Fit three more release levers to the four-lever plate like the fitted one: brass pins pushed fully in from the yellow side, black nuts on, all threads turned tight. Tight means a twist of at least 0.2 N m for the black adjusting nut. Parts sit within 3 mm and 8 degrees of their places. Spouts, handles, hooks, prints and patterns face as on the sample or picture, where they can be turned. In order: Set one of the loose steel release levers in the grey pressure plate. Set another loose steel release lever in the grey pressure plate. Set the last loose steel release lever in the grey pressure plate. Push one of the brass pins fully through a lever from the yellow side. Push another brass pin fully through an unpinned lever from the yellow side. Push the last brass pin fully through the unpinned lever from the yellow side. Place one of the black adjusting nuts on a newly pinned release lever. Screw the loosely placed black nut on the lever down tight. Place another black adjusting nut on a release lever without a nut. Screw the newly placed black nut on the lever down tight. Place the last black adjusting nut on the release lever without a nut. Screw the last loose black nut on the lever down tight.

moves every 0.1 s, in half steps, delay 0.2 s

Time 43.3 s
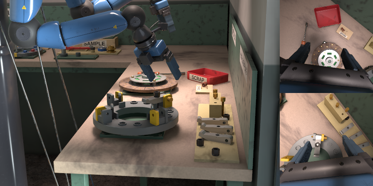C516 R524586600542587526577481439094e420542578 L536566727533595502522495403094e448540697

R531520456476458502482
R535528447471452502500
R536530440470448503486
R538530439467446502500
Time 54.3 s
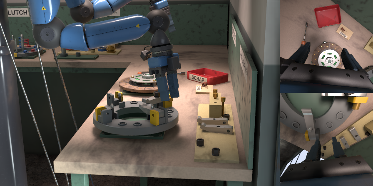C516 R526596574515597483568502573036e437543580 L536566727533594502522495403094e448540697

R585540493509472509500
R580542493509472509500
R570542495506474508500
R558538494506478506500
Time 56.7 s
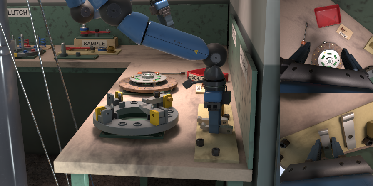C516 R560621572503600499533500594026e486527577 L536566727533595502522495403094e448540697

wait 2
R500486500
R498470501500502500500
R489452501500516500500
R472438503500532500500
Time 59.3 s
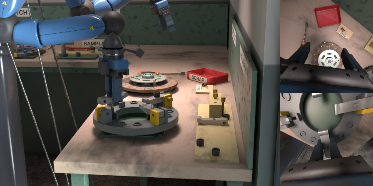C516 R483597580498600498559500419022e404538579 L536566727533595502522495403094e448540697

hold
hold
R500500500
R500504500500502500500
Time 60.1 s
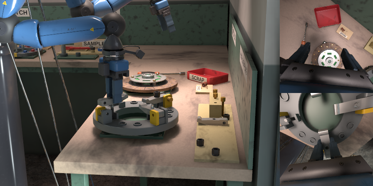C516 R483599580498600498558500419022e404538579 L536566727533595502522495403094e448540697

R498508501
R500508500
R500508500
R500508500
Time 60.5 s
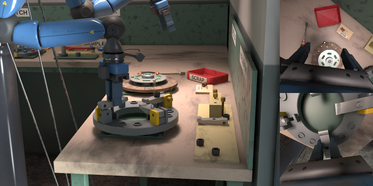C516 R483601580498600498558500419022e404538579 L536566727533595502522495403094e448540697

R500510500
R500508500
R500508500
R498508501
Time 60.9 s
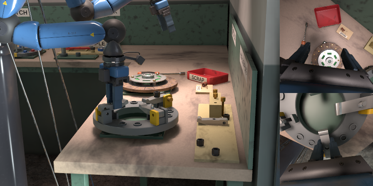C516 R483603580498600498558500419022e404538579 L536566727533595502522495403094e448540697

R498508501
R500508500
R500506500
hold
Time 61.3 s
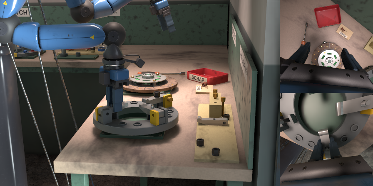C516 R483606580498600498558500419022e405538579 L536566727533595502522495403094e448540697

hold
R500502500500500500514
hold
hold
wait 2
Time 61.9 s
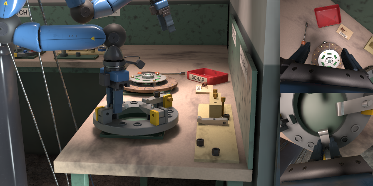C516 R483606580497600498558500419022e405538579 L536566727533595502522495403094e448540697

hold
hold
hold
R500486500
R500470500500496500500
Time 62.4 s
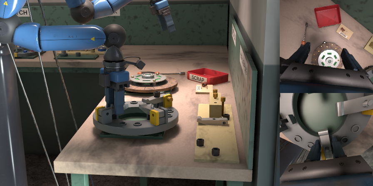C516 R483607580497600498558500419036e405538579 L536566727533595502522495403094e448540697

R509456500500484500500
R524448503500466500500
R555460505500446500500
R581478507498430501500
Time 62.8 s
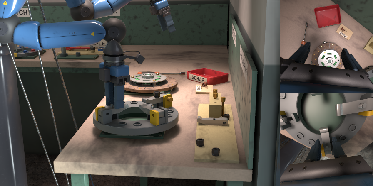C516 R484601580498600498563500422036e405538579 L536566727533595502522495403094e448540697

R596496510498422501500
R601508512501420502500
R600514510501420502500
R600518508500418500500
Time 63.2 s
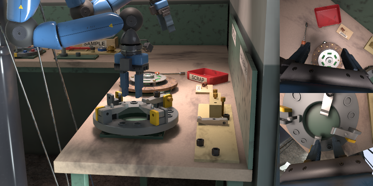C516 R499595582499600496592500462036e420542579 L536566727533594502522495403094e448540697

R598522509501418497500
R596524510501418497500
R596526510500418500500
R596528510500418500500
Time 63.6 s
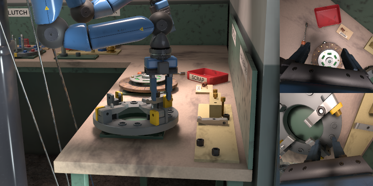C516 R522600584500600496597500523036e442543580 L536566727533595502522495403094e448540697

R594532511502420499500
R592532510502422499500
R579530508499430498500
R565528506499440498500
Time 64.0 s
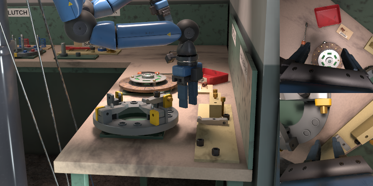C516 R541605586502600497571501571036e463539582 L536566727533595502522495403094e448540697

R543524504499456498500
R526516502501472497500
R510508502502486499500
hold
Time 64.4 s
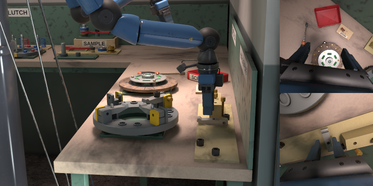C516 R558613588503600499525501597036e479531583 L536566727533595502522495403094e448540697

hold
hold
R500500500
R500504500
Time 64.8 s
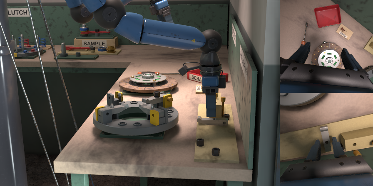C516 R559614589504600500519500598036e481530583 L536566727533595502522495403094e448540697

R499510498
R499518498500502500500
R500526500
R500528500
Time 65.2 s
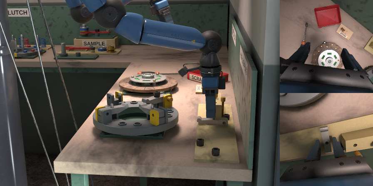C516 R559615589503600500519500598036e482530583 L536566727533595502522495403094e448540697

R500522500
R500514500
hold
hold
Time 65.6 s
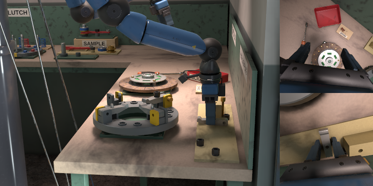C516 R559621588503600500520500598036e485528583 L536566727533595502522495403094e448540697

R499498498500500500464
R499500498
R500502500
hold
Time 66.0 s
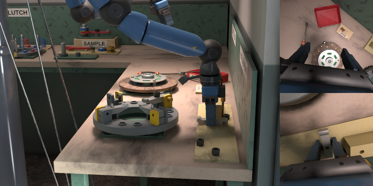C516 R559621588503600500520500598036e486528583 L536566727533595502522495403094e448540697

hold
hold
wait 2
R498486501
R498470501500498500500
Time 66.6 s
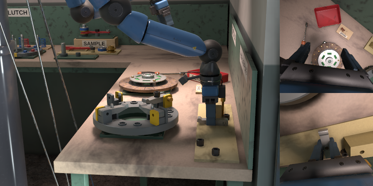C516 R559622588503600499520500598022e486527583 L536566727533595502522495403094e448540697

R490452503500484500500
R474440507500466500500
R451438515500446500500
R429444520500428500500
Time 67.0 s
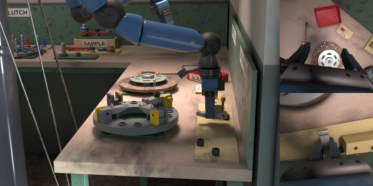C516 R558614589503600500511500599022e481531583 L536566727532595502522495403094e448540697

R415450523500418500500
R409456526500414500500
R406460528498412501500
R404464529498412501500
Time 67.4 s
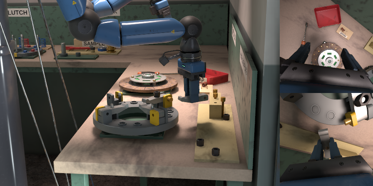C516 R542602593504600502457500590022e463539583 L536566727533595502522495403094e448540697

R403466527500412500500
R403470527501412502500
R401474528501414502500
R400480529500414500500
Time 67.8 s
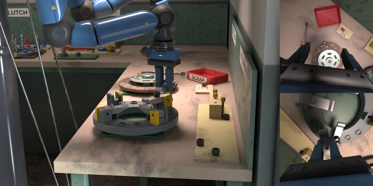C516 R520594599502600503410501544022e443543581 L536566727533595502522495403094e448540697

R400488529500412500500
R403496527501414502500
R419514523501426502500
R440528516501440502500
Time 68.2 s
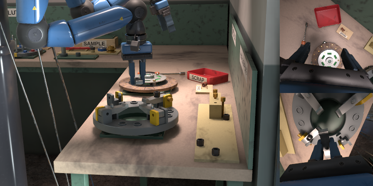C516 R498590604500600503402501479022e426543576 L536566727533595502522495403094e448540697

R466532509500460500500
R488528504500480500500
R498516501500492500500
hold
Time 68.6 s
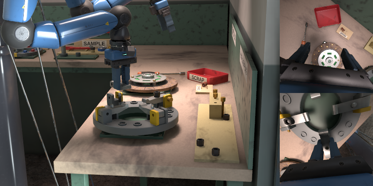C516 R487596607498600502418500443022e417541571 L536566727533595502522495403094e448540697

hold
hold
hold
hold
R500502500
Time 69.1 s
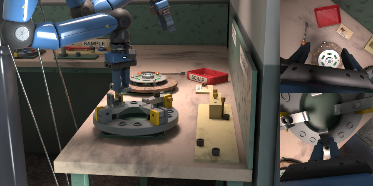C516 R487598607498600502419500441022e416541570 L536566727533595502522495403094e448540697

R500506500501500502500
R500508500
R500508500
R500508500
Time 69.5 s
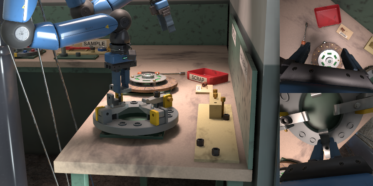C516 R487598607498600503419500442022e417541571 L536566727533595502522495403094e448540697

R500508500
R500508500
R498508501
R500508500
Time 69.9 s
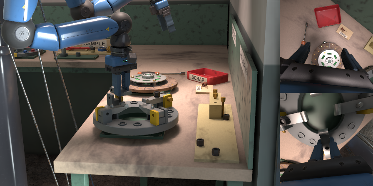C516 R487601607498600503419500442022e417541571 L536566727533595502522495403094e448540697

R499508498
R500508500
R498508501
R500508500
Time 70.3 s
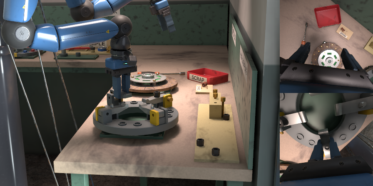C516 R487603607498600503419500442022e417541571 L536566727533595502522495403094e448540697

R500508500
R500508500
R500508500
hold
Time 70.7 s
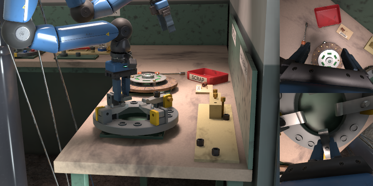C516 R487605607498600503419500442022e417541571 L536566727533595502522495403094e448540697

hold
hold
R497500499500500500514
hold
hold
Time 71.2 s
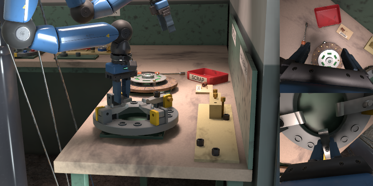C516 R487607607498600503419500442022e417541571 L536566727533595502522495403094e448540697

R500500500
hold
hold
hold
hold
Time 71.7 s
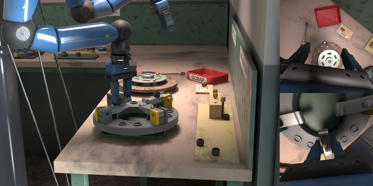C516 R487607607498600503419500442036e417541571 L536566727533595502522495403094e448540697

R500486500
R503470501502502499500
R512454501506510499500
R526444502511520499500
R556452504519532497500
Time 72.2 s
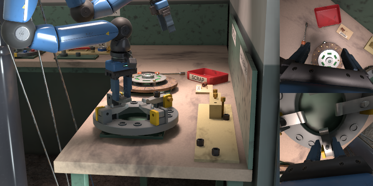C516 R487604607498600503419500442036e417541571 L536566727533595502522495403094e448540697

R585466502526542498497
R603480502528548497500
R609490501528548497500
R609498501528548497500
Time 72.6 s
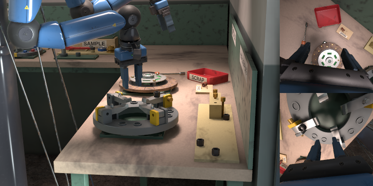C516 R496594608501599515409507459036e422542576 L536566727533594502522495403094e448540697

R609502501527548495500
R609504501527550495500
R609506501528550497500
R611508500528548497500
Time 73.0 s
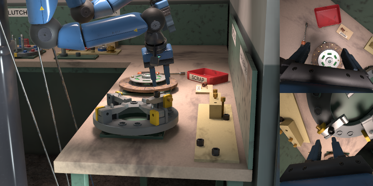C516 R521592608512593534401513497033e436543580 L536566727533595502522495403094e448540697

R610510498527548495497
R609514496527550495500
R606516498527548495500
R592516498525542496500
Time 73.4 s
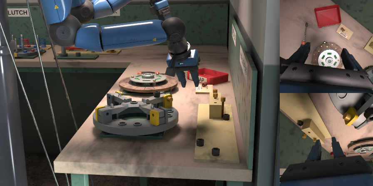C516 R549594609531583546410511541033e450542580 L536566727533595502522495403094e448540697

R578516497520536496500
R554516499514526497500
R531514499508518498500
R512508501
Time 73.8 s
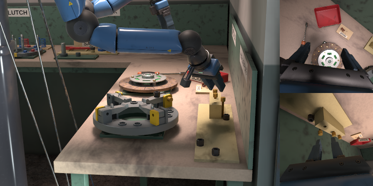C516 R568597608547574548426503567030e463539580 L536566727533595502522495403094e448540697

hold
R498500501
hold
R500502500
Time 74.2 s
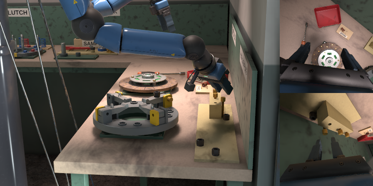C516 R574600608553571547434500575030e466538580 L536566727533595502522495403094e448540697

R498506501502500499500
R498512501
R498520501
R500522500
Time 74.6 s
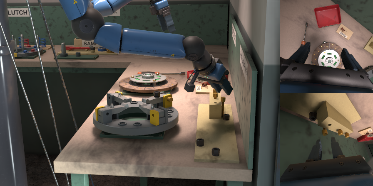C516 R574600608553571547434500575030e466538580 L536566727533595502522495403094e448540697

R500520500
R500514500
R500506500
hold
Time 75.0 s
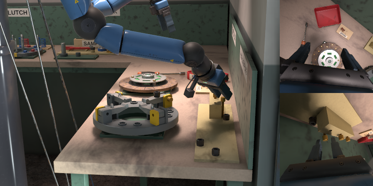C516 R574605608553571547434500575030e467537580 L536566727533595502522495403094e448540697

hold
R500500500500500500470
hold
hold
hold
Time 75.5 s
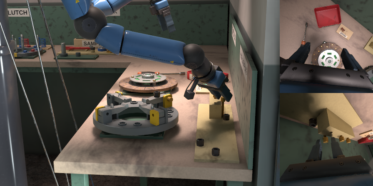C516 R574606608553571547434500575030e468537580 L536566727533595502522495403094e448540697

hold
hold
hold
hold
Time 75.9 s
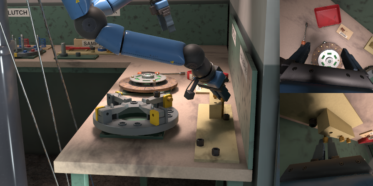C516 R574606608553571547434500575014e468537580 L536566727533595502522495403094e448540697

R500488500
R499476498
R497462499
R497450499500502500500
